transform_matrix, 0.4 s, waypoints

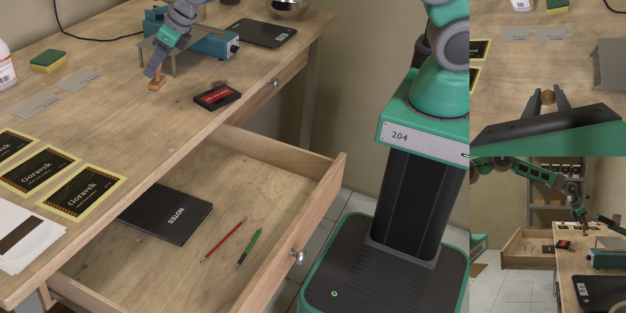R 306 -668 245, 15 -47 -87, -96 -29 0, 30. Camera 1198 92 829, -69 -40 -60, -50 86 1
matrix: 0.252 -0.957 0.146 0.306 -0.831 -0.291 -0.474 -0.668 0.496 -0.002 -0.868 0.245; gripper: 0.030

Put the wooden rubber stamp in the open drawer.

matrix: 0.160 -0.983 0.090 0.340 -0.860 -0.184 -0.477 -0.520 0.485 -0.001 -0.874 0.243; gripper: 0.000
